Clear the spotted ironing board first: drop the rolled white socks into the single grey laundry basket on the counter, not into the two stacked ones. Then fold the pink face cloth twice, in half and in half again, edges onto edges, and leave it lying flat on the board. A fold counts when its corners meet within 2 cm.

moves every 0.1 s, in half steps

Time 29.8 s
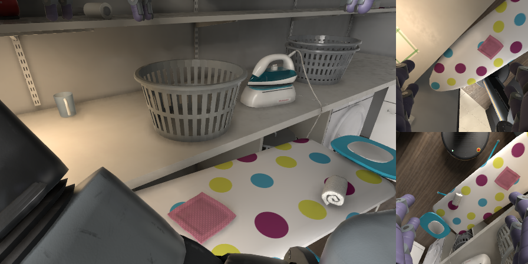C528 R583501350500600500402500518151t522413676i522587676m478587676r478413676e651471274 L457504382500600500598500482151t522588676i522412676m478412676r478588676e441478285

Lt500499500i500501500m500501500r500499500
L500518490t500491500i500509500m500509500r500491500
L499548475500502500500t500488500i500512500m500512500r500488500
L496574462500504500500t500489500i500511500m500511500r500489500
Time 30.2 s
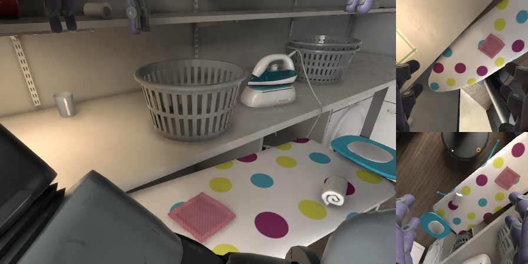C528 R584501350500600500402500518151t522413676i522587676m478587676r478413676e651471274 L457511379500600500598500481136t522578676i522422676m478422676r478578676e438480282

L494588454500504500500t500492500i500511500m500511500r500489500
L494594452500504500500t500495500i500511500m500511500r500489500e450548450
L496596452500506500500t500495500i500511500m500511500r500489500e454550451
L498596452498506500500t500494500i500511500m500511500r500489500e457554454
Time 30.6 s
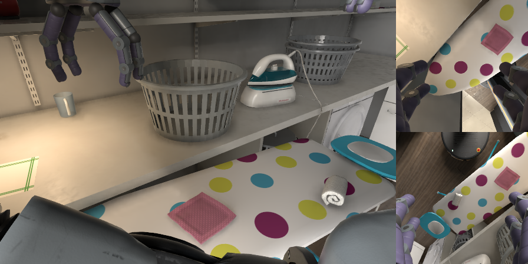C528 R583501350500600500402500518151t522413676i522587676m478587676r478413676e651471274 L455533368500600501597501477116t522570676i522435676m478435676r478565676e427491270

L499594451498504500500t500493500i500511500m500511500r500489500e463554455
L497594450498504500500t500492500i500504500m500504500r500496500e472548451
L496594452498506500500t500492500i500504500m500504500r500496500e481538449
L496594452t500491500i500502500m500502500r500498500e489530446
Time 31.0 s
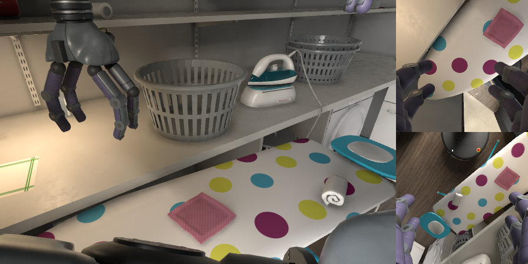C528 R583501350500600500402500518151t522413676i522587676m478587676r478413676e651471274 L455554358500600500596500473099t522560676i522442676m478442676r478558676e420501260

L496594452500504500500t500495500i500515499m500515499r500485499e496524444
L496594452500506500500t500500499i500502500m500502500r500498500e502516443
L496594452t500497500i500507500m500507500r500493500
L502596453498504500500t500499500i500494500m500494500r500506500
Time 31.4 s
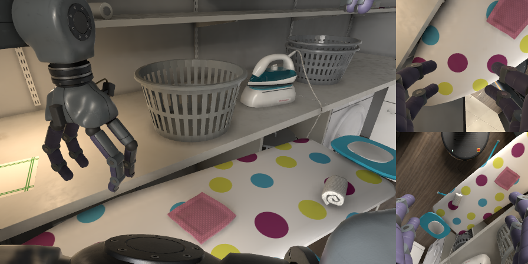C528 R583501350500600500402500518151t522413676i522587676m478587676r478413676e651471274 L454575347500600500596500471088t522556676i522449676m478449676r478551676e421505247

L512596456500506500500
L532588466500508500500
L559574482500508500500
R502500500 L584552502500506500500
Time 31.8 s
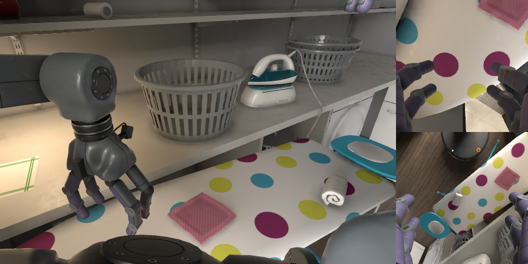C528 R583501350500600500402500518151t522413676i522587676m478587676r478413676e651471274 L464594341500600500594500465092t522556676i522445676m478445676r478555676e421507245

L596526519500506500500
L598508530500508500500
L593500531
L580498528500504498500
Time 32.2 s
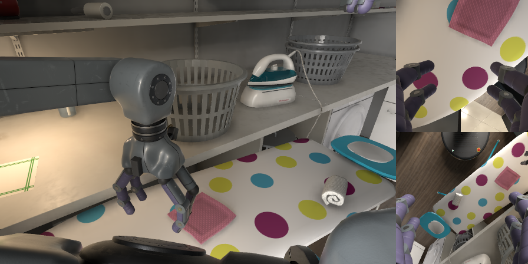C528 R583501350500600500402500518151t522413676i522587676m478587676r478413676e651471274 L485596347499600500592500461092t522556676i522445676m478445676r478555676e414514267

L555498518500504498500
L536498512
L529498508500502500500
L527498508500502500500
